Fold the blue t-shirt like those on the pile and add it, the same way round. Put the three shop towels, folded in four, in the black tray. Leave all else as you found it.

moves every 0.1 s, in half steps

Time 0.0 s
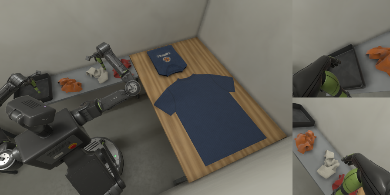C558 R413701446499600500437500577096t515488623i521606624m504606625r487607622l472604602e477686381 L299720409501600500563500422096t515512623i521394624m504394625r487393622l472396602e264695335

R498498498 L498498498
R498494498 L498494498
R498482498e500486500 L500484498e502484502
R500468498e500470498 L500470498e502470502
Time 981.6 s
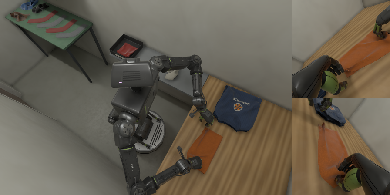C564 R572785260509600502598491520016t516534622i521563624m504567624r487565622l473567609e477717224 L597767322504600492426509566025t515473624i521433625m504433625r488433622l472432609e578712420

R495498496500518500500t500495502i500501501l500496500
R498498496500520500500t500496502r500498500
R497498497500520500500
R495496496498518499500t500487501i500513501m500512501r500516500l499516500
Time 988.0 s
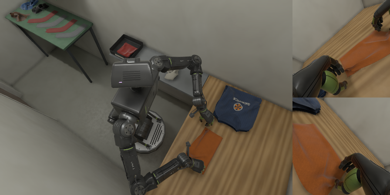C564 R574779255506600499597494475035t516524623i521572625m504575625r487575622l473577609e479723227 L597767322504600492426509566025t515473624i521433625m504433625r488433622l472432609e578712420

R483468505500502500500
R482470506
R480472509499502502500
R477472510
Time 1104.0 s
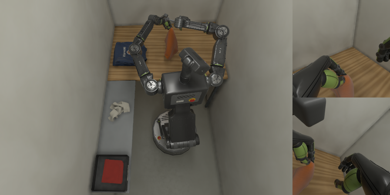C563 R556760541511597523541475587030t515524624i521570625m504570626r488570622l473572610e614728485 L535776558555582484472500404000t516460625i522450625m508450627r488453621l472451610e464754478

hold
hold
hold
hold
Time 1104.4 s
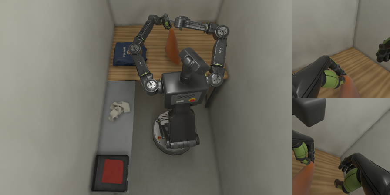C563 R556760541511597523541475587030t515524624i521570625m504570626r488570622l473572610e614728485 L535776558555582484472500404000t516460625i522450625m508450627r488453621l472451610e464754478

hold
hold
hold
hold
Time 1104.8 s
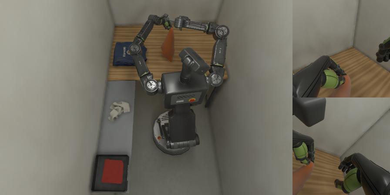C563 R556760541511597523541475587030t515524624i521570625m504570626r488570622l473572610e614728485 L535776558555582484472500404000t516460625i522450625m508450627r488453621l472451610e464754478

hold
hold
hold
hold
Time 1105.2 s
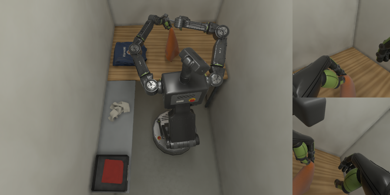C563 R556760541511597523541475587030t515524624i521570625m504570626r488570622l473572610e614728485 L535776558555582484472500404000t516460625i522450625m508450627r488453621l472451610e464754478

hold
hold
hold
hold
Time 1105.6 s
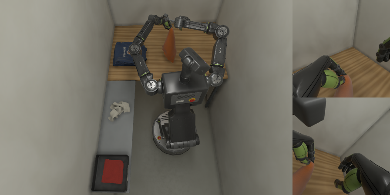C563 R556760541511597523541475587030t515524624i521570625m504570626r488570622l473572610e614728485 L535776558555582484472500404000t516460625i522450625m508450627r488453621l472451610e464754478

hold
hold
hold
hold
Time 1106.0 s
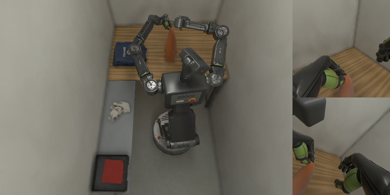C563 R556760541511597523541475587030t515524624i521570625m504570626r488570622l473572610e614728485 L535776558555582484472500404000t516460625i522450625m508450627r488453621l472451610e464754478

hold
hold
hold
hold
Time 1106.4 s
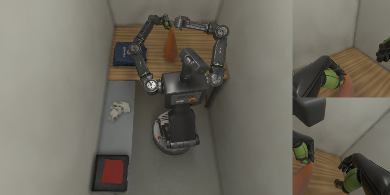C563 R556760541511597523541475587030t515524624i521570625m504570626r488570622l473572610e614728485 L535776558555582484472500404000t516460625i522450625m508450627r488453621l472451610e464754478

hold
hold
hold
hold
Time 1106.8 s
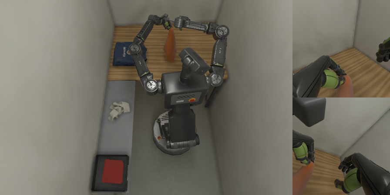C563 R556760541511597523541475587030t515524624i521570625m504570626r488570622l473572610e614728485 L535776558555582484472500404000t516460625i522450625m508450627r488453621l472451610e464754478

hold
hold
hold
hold
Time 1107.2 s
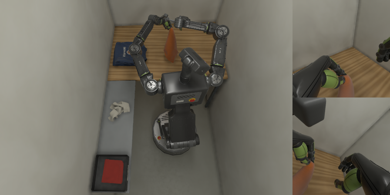C563 R556760541511597523541475587030t515524624i521570625m504570626r488570622l473572610e614728485 L535776558555582484472500404000t516460625i522450625m508450627r488453621l472451610e464754478

hold
hold
hold
hold
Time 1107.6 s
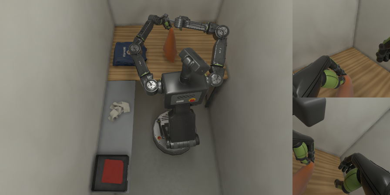C563 R556760541511597523541475587030t515524624i521570625m504570626r488570622l473572610e614728485 L535776558555582484472500404000t516460625i522450625m508450627r488453621l472451610e464754478

hold
hold
hold
hold
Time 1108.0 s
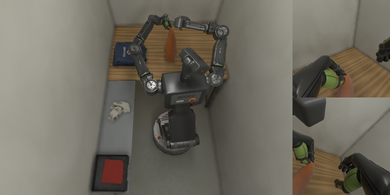C563 R556760541511597523541475587030t515524624i521570625m504570626r488570622l473572610e614728485 L535776558555582484472500404000t516460625i522450625m508450627r488453621l472451610e464754478

hold
hold
R505500496503498501500 L494492496501504504500
R509504497503496503500 L487486494503506508500
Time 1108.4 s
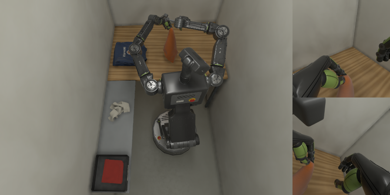C563 R556760541511597524541474587030t515524624i521570625m504570626r488570622l473572610e614728485 L535776558554583484471500404000t516460625i522450625m508450627r488453621l472451610e464754478

R516510497504494507500 L482478489505510509500
R518514496507492508500 L477476489506512513500
R518516496508490510500 L473472488505514515500
R516520497508488510500 L470472487506516517500
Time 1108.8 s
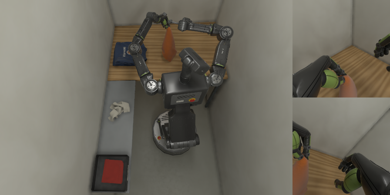C563 R559763541503596528537473589030t515524624i521570625m504570626r488570622l473572610e622731484 L529771556545588483463501407000t516460625i522450625m508450627r488453621l472451610e464750477

R513524495510488509500 L470472485508516516500
R511526494508488510500e540520495 L470472485508516516500
R507526496506488513500 L470474485508516516500
R505530496505488513500 L471474484507516515500
